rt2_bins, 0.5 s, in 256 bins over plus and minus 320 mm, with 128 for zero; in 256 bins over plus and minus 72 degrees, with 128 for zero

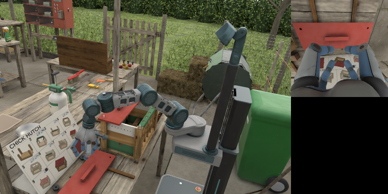R 552 513 169, 11 12 -99, 70 70 16, 50, tips 0 -35 157, 34 0 158, 0 35 157, -34 0 158. Base. Camera 25 1245 950, 26 -85 -45, -94 -33 8

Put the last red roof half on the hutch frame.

0 122 128 102 120 135 128 175 128 128 128 128 128 128 128 128 128 128 128 128 128 128 128
